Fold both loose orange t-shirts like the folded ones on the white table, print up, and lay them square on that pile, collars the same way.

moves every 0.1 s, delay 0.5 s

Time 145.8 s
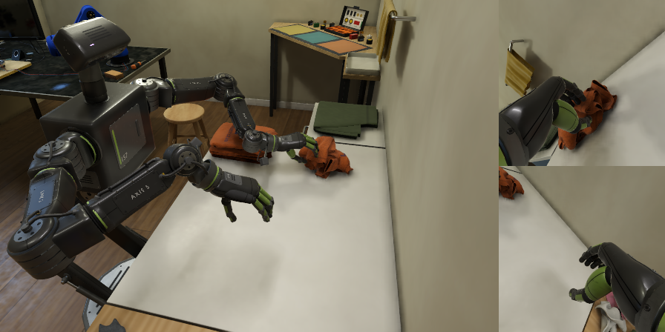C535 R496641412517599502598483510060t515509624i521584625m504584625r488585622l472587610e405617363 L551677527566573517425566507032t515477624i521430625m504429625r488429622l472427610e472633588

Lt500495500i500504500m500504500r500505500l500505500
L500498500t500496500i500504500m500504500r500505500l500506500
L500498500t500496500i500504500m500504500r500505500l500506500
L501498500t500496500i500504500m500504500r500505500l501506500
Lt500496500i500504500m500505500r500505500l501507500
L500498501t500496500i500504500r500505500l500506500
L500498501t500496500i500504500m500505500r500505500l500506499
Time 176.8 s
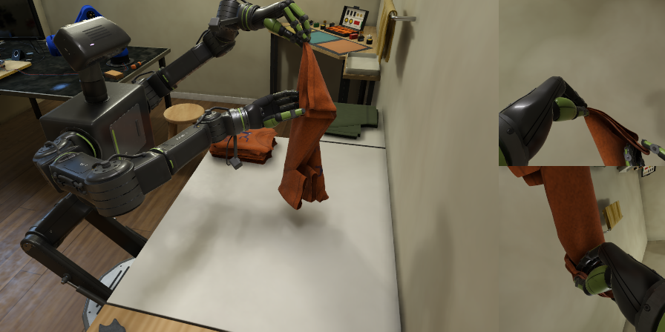C535 R529593449585462464547524585013t515534623i521561625m504562625r488561621l472563610e434601385 L529555465568557453453582532000t513461626i516446626m504450627r488453622l472451609e472582564

Rt500504500i500495500m500495500r500495500l500495500
Rt500504500i500495500m500495500r500495500
Rt500505500i500494499m500495500
Rt500506500i500494498m500495500
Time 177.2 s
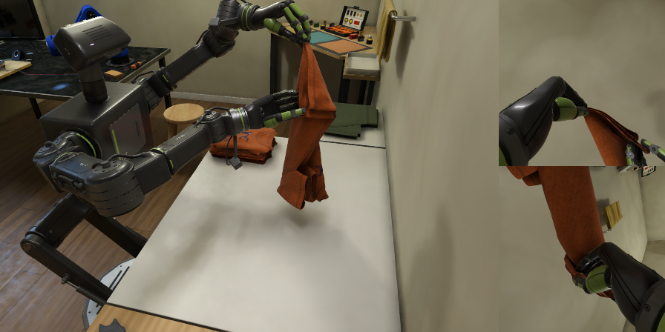C535 R529593449585462464547524585005t515536624i521555625m504556625r488554622l472554609e434601385 L529555465568557453453582532000t513461626i516446626m504450627r488453622l472451609e472582564

Ri500496498m500499499
Rt501514495i499490497m500496498
Rt502524490i498486494m501493496
Rt503530486i497482492m501491495
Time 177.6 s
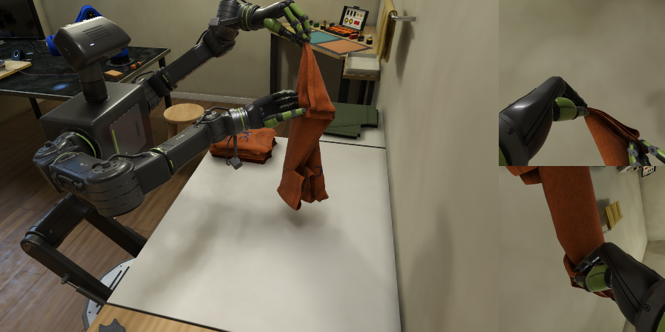C535 R529593449585462464547524585000t515537625i521553626m504552626r488548622l472549609e434601385 L529555465568557453453582532000t513461626i516446626m504450627r488453622l472451609e472582564

Rt504529487
hold
Ri496484493
hold
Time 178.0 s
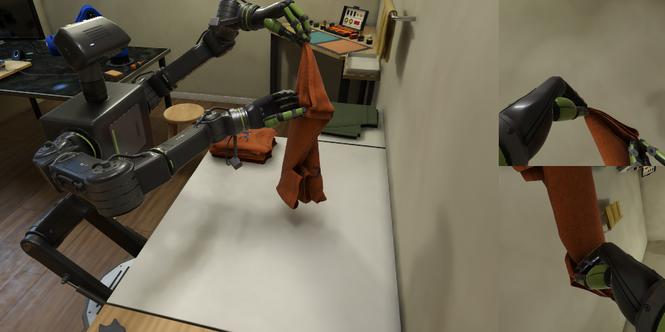C535 R529593449585462464547524585000t514539626i522552626m504551626r488547622l472549609e434601385 L529555465568557453453582532000t513461626i516446626m504450627r488453622l472451609e472582564

hold
Rm500492496
hold
hold
hold
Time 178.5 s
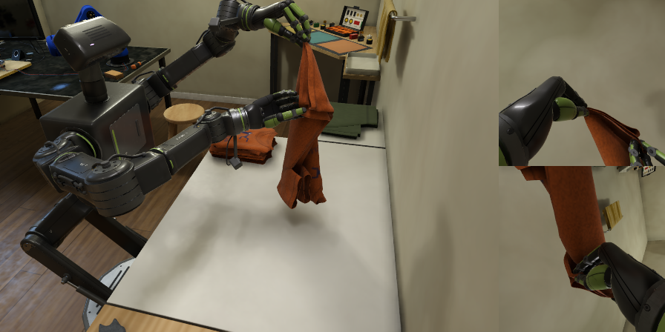C535 R529593449585462464547524585000t514540625i523550625m504551625r488547622l472549609e434601385 L529555465568557453453582532000t513461626i516446626m504450627r488453622l472451609e472582564

hold
hold
hold
hold
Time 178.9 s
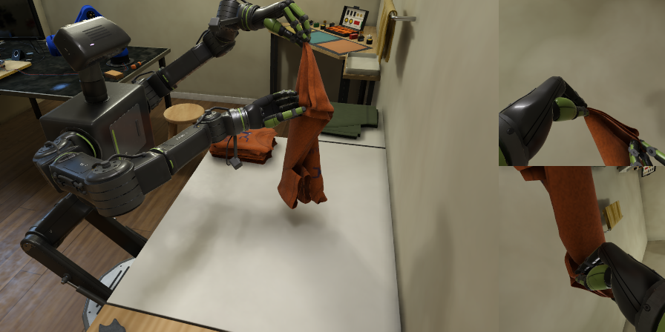C535 R529593449585462464547524585000t513540625i519551626m503551625r488547622l472549609e434601385 L529555465568557453453582532000t513461626i516446626m504450627r488453622l472451609e472582564

hold
hold
hold
hold
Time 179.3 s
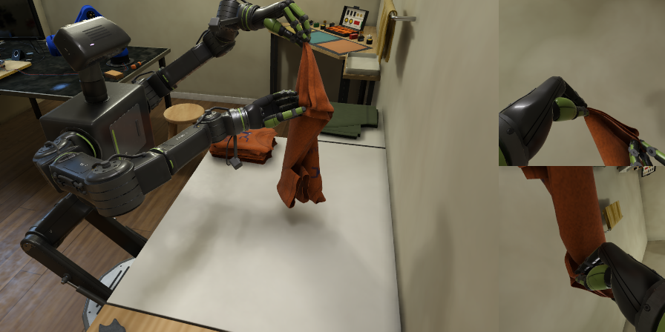C535 R529593449585462464547524585000t513540625i519551626m503551625r488547622l472549609e434601385 L529555465568557453453582532000t513461626i516446626m504450627r488453622l472451609e472582564

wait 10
R498497498502499502500
R496496496505499503500 L498500501
R494494494507499505500 L498500502
R493493493508498506500 L498500502
R492490491510497507500 L498500503
R492489490512497508500e486489492 L498501503
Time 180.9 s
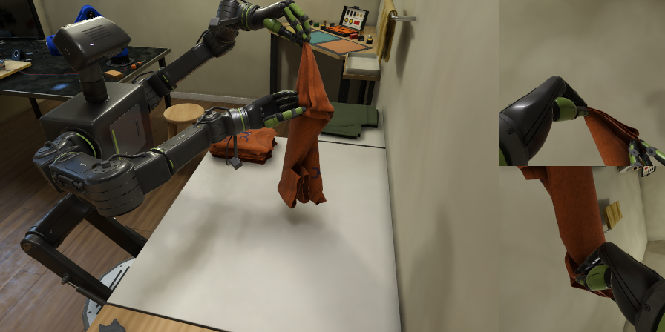C535 R529593449585462464547524585000t513540625i519551626m503551625r488547622l472549609e434601385 L529555465568557453453582532000t513461626i516446626m504450627r488453622l472451609e472582564

R492489490512497509500 L497501503
R492488491512498509500 L497501503
R492487491512498509500 L497501504
R493487492512497509500 L497501504
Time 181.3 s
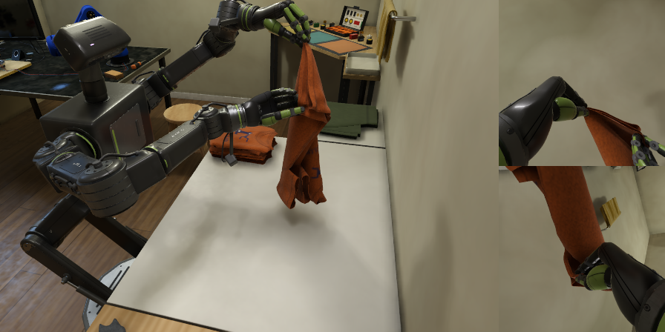C535 R527591447589473463543518589000t513540625i519551626m503551625r488547622l472549609e429599382 L529555466568557453453582532000t513461626i516446626m504450627r488453622l472451609e472582565

R493487493512497509500 L497501504
R493486494512497508500 L497501503
R493485495512497509500 L496501503
R493485496512497509500 L496501504
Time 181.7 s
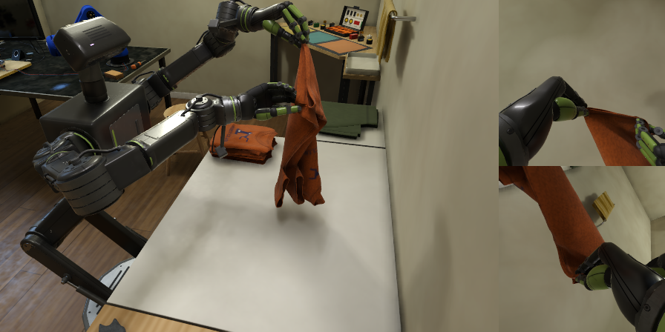C535 R524588443592489463538509592000t513540625i519551626m503551625r488547622l472549609e425595379 L528556467568557453453582532000t513461626i516446626m504450627r488453622l472451609e472583566

R493484496513498509500 L496500505
R493484495514498510500 L496500505
R493483495514497510500 L495501505
R493482496514497510500 L494501505
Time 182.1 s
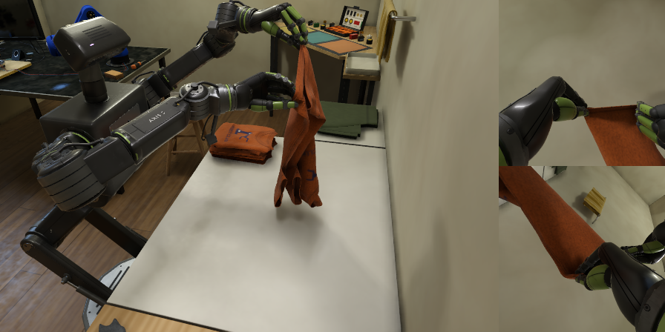C535 R522583440594507467533496594000t513540625i519551626m503551625r487548622l472549609e419590378 L527557468568557453453582532000t513461626i516446626m504450627r488453622l472451609e472583567

R493481496514497510500 L494501505
R493481497514497510500 L494501506
R493481497514497510500 L494501506
R494481497514497510500r501494497 L494501506
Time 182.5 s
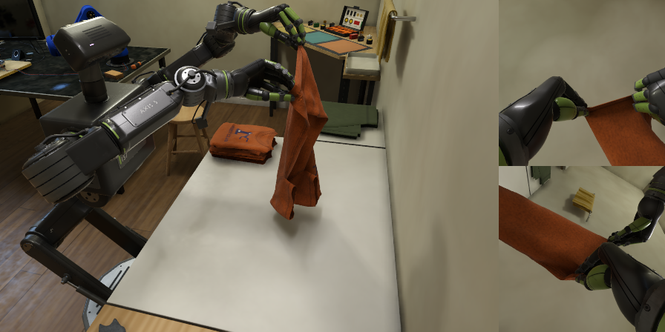C535 R519578439593526474531483594000t513540625i519551626m503551625r487548622l472549609e415586377 L526558470568557453453582532000t513461626i517446626m504450627r488453622l472451609e471584569

R494481497514497510500e503497504 L493502505
R494480498514497510500 L492502504
R494479500513497510500 L492501503
R495480500513497510500 L492501503
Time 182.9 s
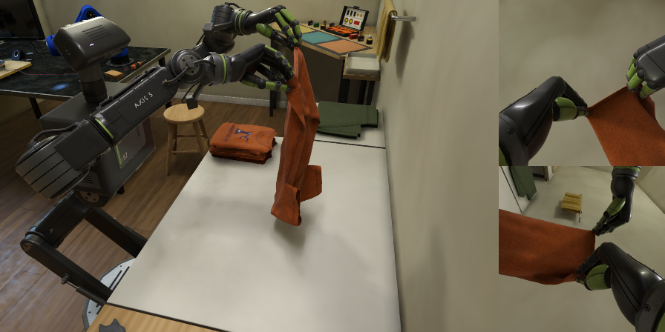C535 R516571438589543486530468590000t512540625i519551626m503551626r487550623l472549609e413584378 L524559471568557453453582532000t513461626i517446626m504450627r488453622l472451609e471585571

R495479500513497509500 L493502502501501500500
R495479502513498509500 L492503501501502500500
R496479503513498509500 L491503500500503500500
R496478504513498508500 L490503499
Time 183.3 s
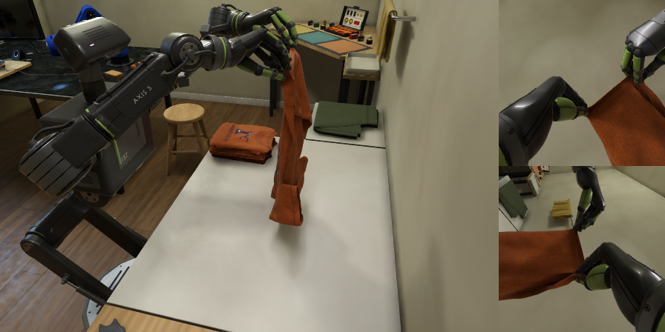C535 R513563437582558501531455584000t512540625i519551626m503551626r488544620l472549609e415583379 L522560473568557453453582532000t513461626i517446626m504450627r488453622l472451609e470586573

R496478504513497509500 L490502498500502501500
R496478505512497509500 L490503496500502500500
R497477506512498509500e507489515 L489503495500502500500e499498501
R497477507513498508500e507489515 L489504495500502500500
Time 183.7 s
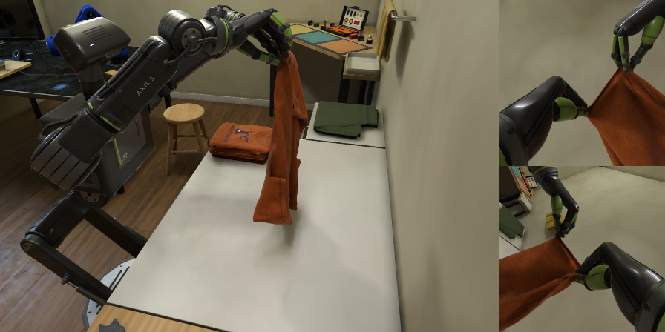C535 R511555438572567517535444575000t512540625i519551626m503551626r488544620l472549609e418582382 L519562473567557453454582533000t513461626i517446626m504450627r488453622l472451609e470586575

R497478508512498508500e507491516 L489502495500502500500
R498481507510498507500e508492516 L490503495500502500500
R498484506508498505500e506493514 L492502496500502500500
R498489504506499504500 L494502497
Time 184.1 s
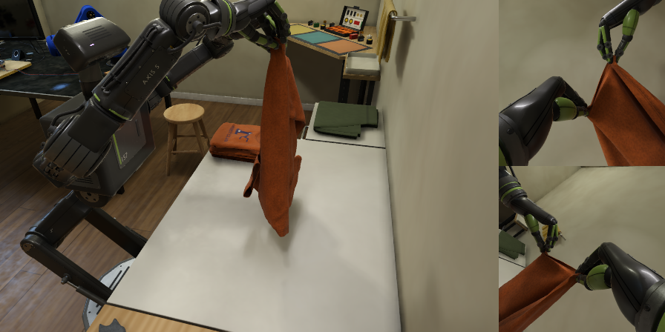C535 R509545441560572535541435564000t512540625i519551626m503551626r488544620l472549609e423577389 L514564472565557450455582535000t514461626i516446626m504450627r488453622l472451609e470586575

R498494502 L496500498
hold
hold
hold
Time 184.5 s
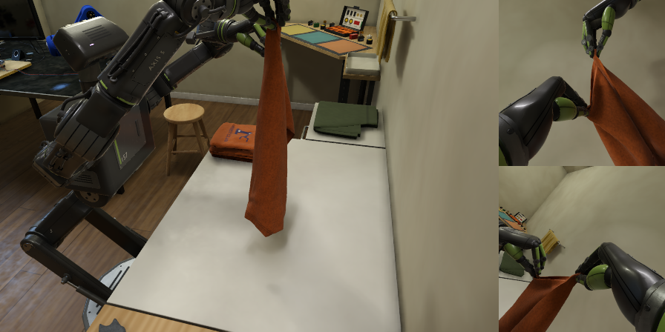C535 R508537444550571549546430555000t512540625i519551626m503551626r488544620l472549609e425574396 L510565470564557448456582536000t514461626i516446626m504450627r488453622l472451609e470586575

hold
hold
hold
hold
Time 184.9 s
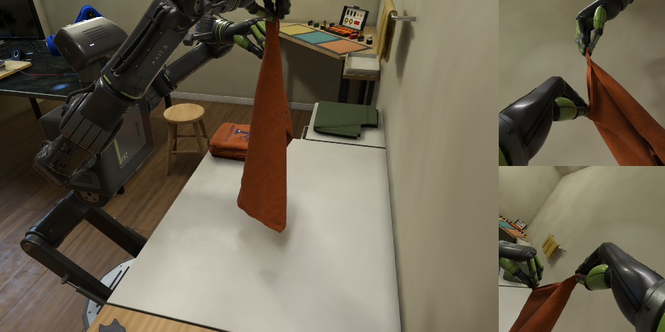C535 R508535445548571552548430552000t512540625i519551626m503551626r488544620l472549609e426573397 L510565469563557448456582536000t514461626i516446626m504450627r488453622l472451609e470586575

hold
hold
hold
hold
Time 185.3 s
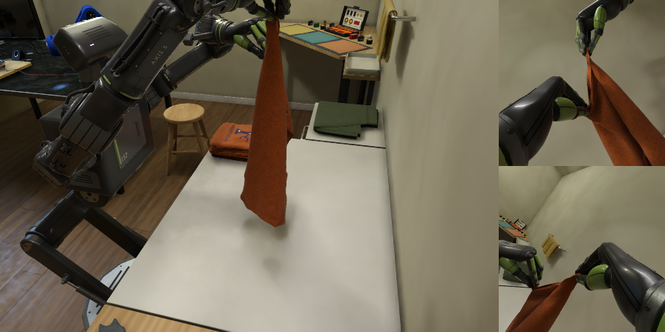C535 R508535445548571552548430552000t512540625i519551626m503551626r488544620l472549609e426573397 L510565469563557448456582536000t514461626i516446626m504450627r488453622l472451609e470586575

hold
hold
hold
hold
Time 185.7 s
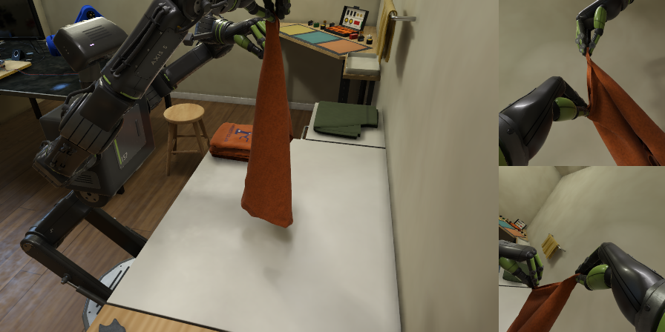C535 R508535445548571551548430552000t512540625i519551626m503551626r488544620l472549609e426573397 L510565469563557448456582536000t514461626i516446626m504450627r488453622l472451609e470586575

hold
hold
hold
hold
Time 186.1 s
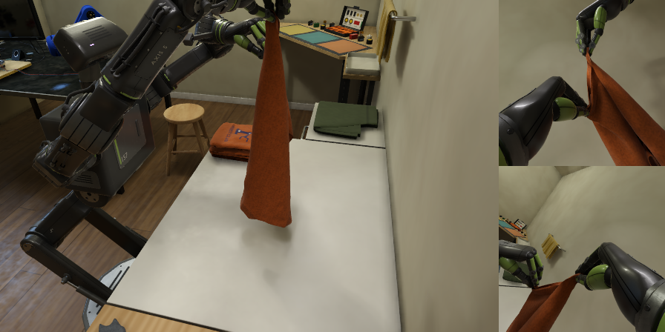C535 R508535445548571551548430552000t512540625i519551626m503551626r488544620l472549609e426573397 L510565469563557448456582536000t514461626i516446626m504450627r488453622l472451609e470586575

hold
hold
hold
hold
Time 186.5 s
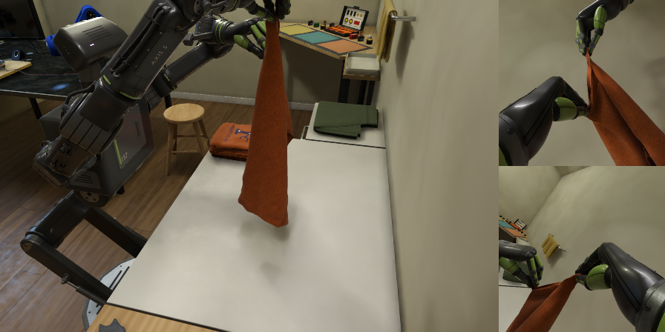C535 R508535445548571551548430552000t512540625i519551626m503551626r488544620l472549609e426573397 L510565469563557448456582536000t514461626i516446626m504450627r488453622l472451609e470586575

hold
hold
hold
hold
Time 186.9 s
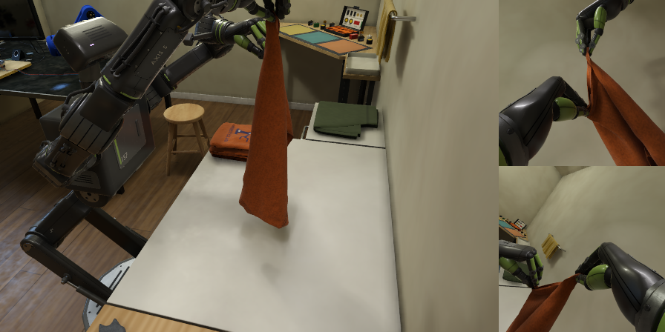C535 R508535445548571551548430552000t512540625i519551626m503551626r488544620l472549609e426573397 L510565469563557448456582536000t514461626i516446626m504450627r488453622l472451609e470586575

hold
hold
hold
hold
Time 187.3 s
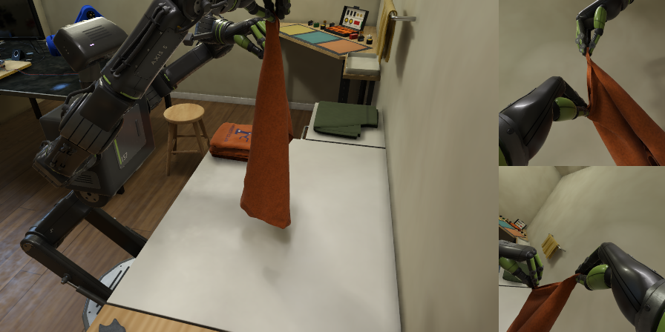C535 R508535445548571551548430552000t512540625i519551626m503551626r488544620l472549609e426573397 L510565469563557448456582536000t514461626i516446626m504450627r488453622l472451609e470586575

hold
hold
hold
hold
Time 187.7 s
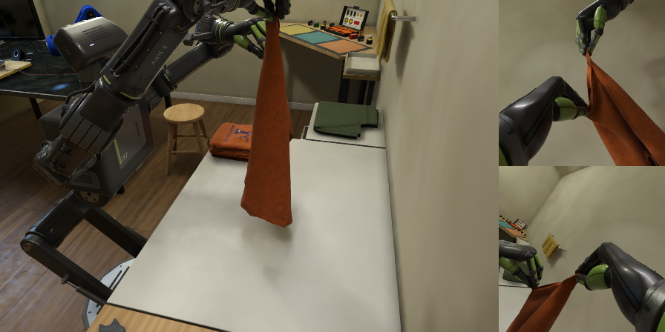C535 R508535445548571551548430552000t512540625i519551626m503551626r488544620l472549609e426573397 L510565469563557448456582536000t514461626i516446626m504450627r488453622l472451609e470586575

hold
hold
hold
hold
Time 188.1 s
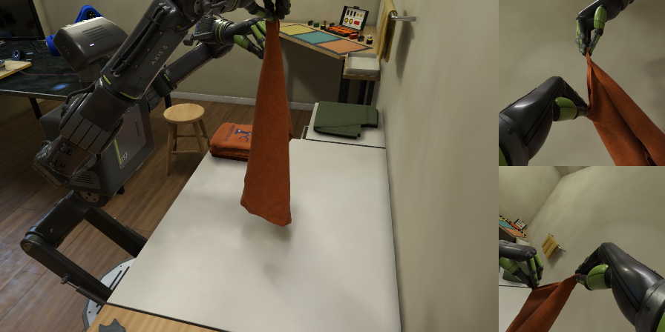C535 R508535445548571551548430552000t512540625i519551626m503551626r488544620l472549609e426573397 L510565469563557448456582536000t514461626i516446626m504450627r488453622l472451609e470586575

hold
hold
hold
hold
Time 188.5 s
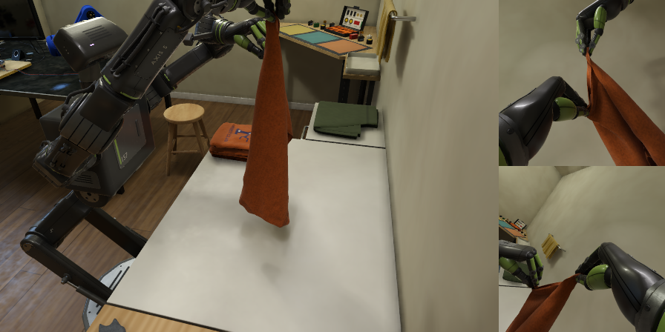C535 R508535445548571551548430552000t512540625i519551626m503551626r488544620l472549609e426573397 L510565469563557448456582536000t514461626i516446626m504450627r488453622l472451609e470586575

hold
hold
hold
hold
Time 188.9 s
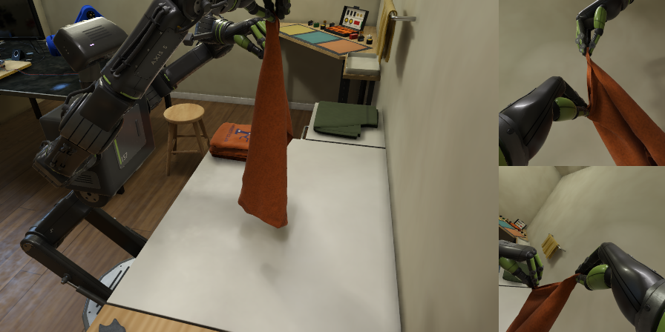C535 R508535445548571551548430552000t512540625i519551626m503551626r488544620l472549609e426573397 L510565469563557448456582536000t514461626i516446626m504450627r488453622l472451609e470586575

hold
hold
hold
hold
hold
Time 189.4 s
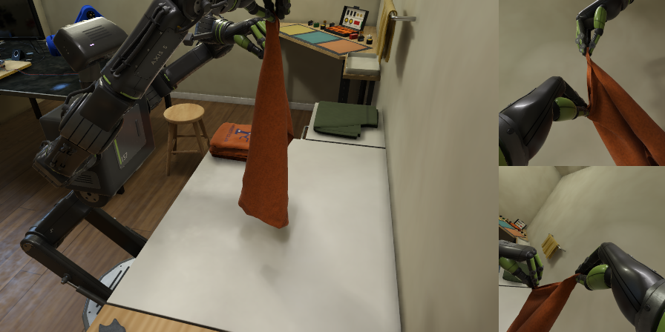C535 R508535445548571551548430552000t512540625i519551626m503551626r488544620l472549609e426573397 L510565469563557448456582536000t514461626i516446626m504450627r488453622l472451609e470586575

hold
hold
hold
hold
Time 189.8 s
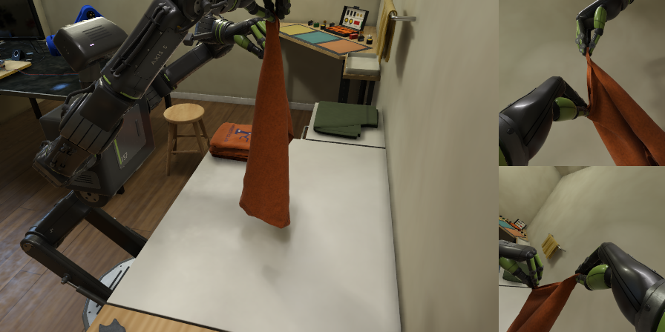C535 R508535445548571551548430552000t512540625i519551626m503551626r488544620l472549609e426573397 L510565469563557448456582536000t514461626i516446626m504450627r488453622l472451609e470586575

hold
hold
hold
L498501499
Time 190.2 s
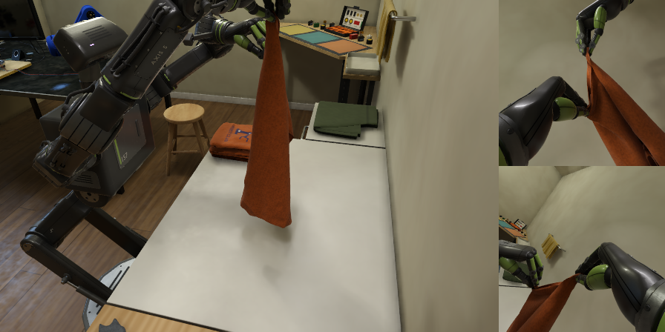C535 R508535445548571551548430552000t512540625i519551626m503551626r488544620l472549609e426573397 L510565469563557448456582536000t514461626i516446626m504450627r488453622l472451609e470586575

L498503497t503475491i503517494m501507496r500499500l500498500
L497505496t502494497i504504498m500494499r500493499l499489501
L497506495t501497498i503503499m500498498r500494500l500494500
L497506496t500510498i502488499m500483500r500484500l500486500
L496504499t500502498i502490500m500496500r500495500l501497500
L493500505501502500500t500514497i501483496m500488500r500487500l501489500
L491496511501505501500t500503499i500495498m500499499r500497500l501496500
L488494518501508502500t500510500i499492499m500490499r500489500l500489500
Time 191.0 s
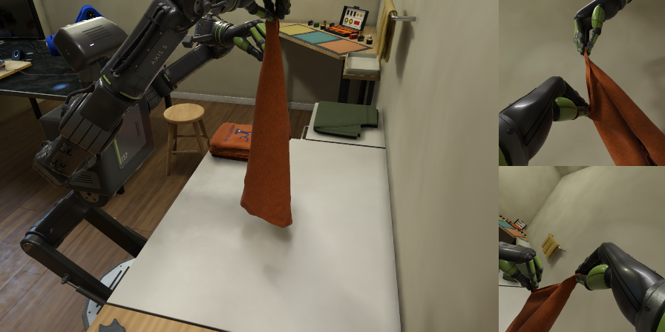C535 R508535445548571551548430552000t512540625i519551626m503551626r488544620l472549609e426573397 L509567468563557448456582536000t515461626i519446626m504450626r488451622l472448609e471587574

L486494523502510502500t500506501i500496501m500492500r500492500l500492500
L491495525503512502500t500507501l500492500
R499499501 L497496525504514503500i500498501r500497500e486508526
L503499523504514503500e489510522
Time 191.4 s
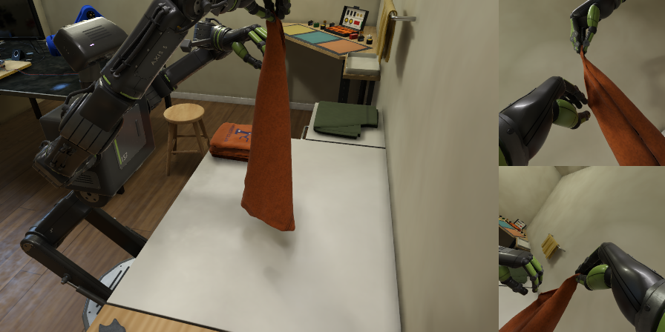C535 R508535445548571552548429552000t512540625i519551626m503551626r488544620l472549609e426573397 L507569468562558447456582538020t515470624i522433625m504437626r487437622l472436610e470588576

L505501522504514502500m500499500e493513517
L506505520504515502500e498516512
L507507520504515502500
L508510519505515501500
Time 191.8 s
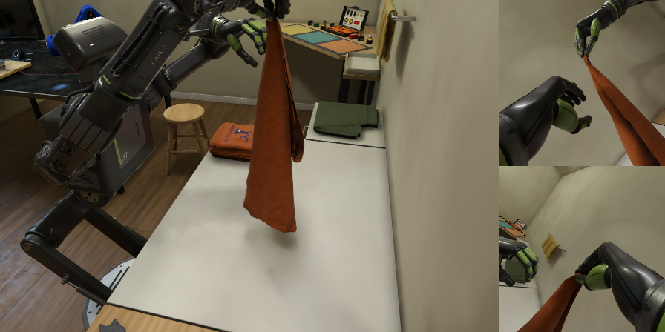C535 R508535445548571551548429552000t512540625i519551626m503551626r488544620l472549609e426573397 L503567476553561441460579546033t515477624i521429625m504429625r487428622l473427610e467590585

L508513518505514501500
L509516516505514502500
L510518515505515502500
L511521514504515501500
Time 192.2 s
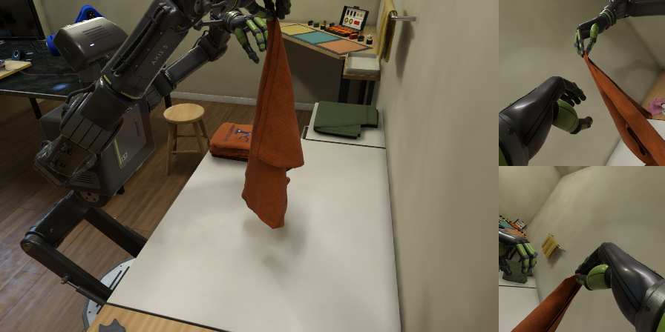C535 R508535445548571551548430552000t512540625i519551626m503551626r488544620l472549609e426573397 L505569485538567436468575558037t515479625i521427626m504428625r487428622l473425610e463595592

L512523513504514501500
L513524510504513501500e510509490
L512522508504511501500
L510518505503509501500
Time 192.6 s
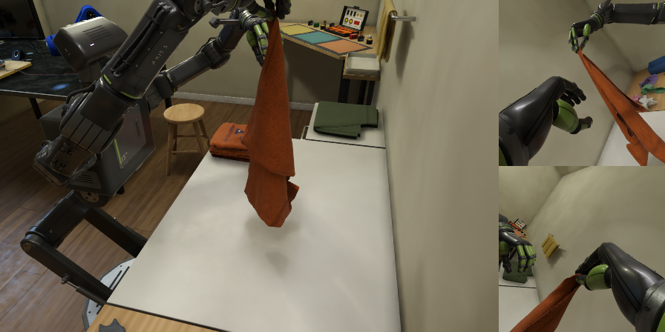C535 R508535445548571551548430552000t512540625i519551626m503551626r488544620l472549609e426573397 L509575493523572434479569569037t515479625i521427626m504427625r487428622l473425610e466603593

L507513503503506501500
L503506501
hold
hold
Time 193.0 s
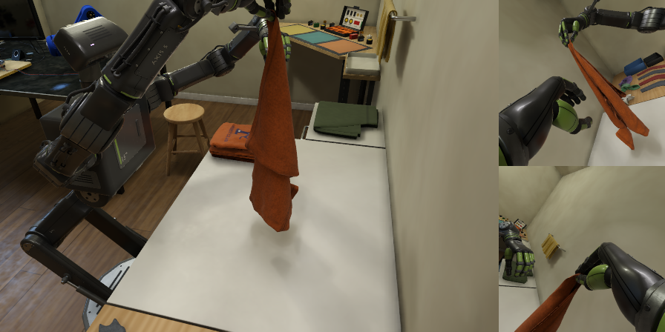C535 R508535445548571551548430552000t512540625i519551626m503551626r488544620l472549609e426573397 L514585499507576436493565576037t515479625i521427626m504427625r487428622l473425610e470609590

hold
hold
L499499498
hold
